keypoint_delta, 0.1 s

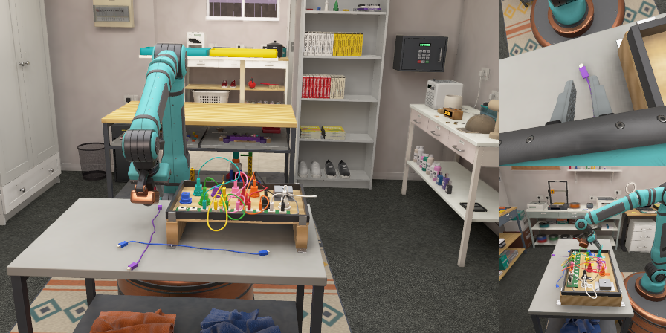R -274 500 1362, 4 80 60, 100 0 -6, 21. Camera 568, 1 29 96, 100 -2 0

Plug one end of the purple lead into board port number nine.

R500503502500500501500500501
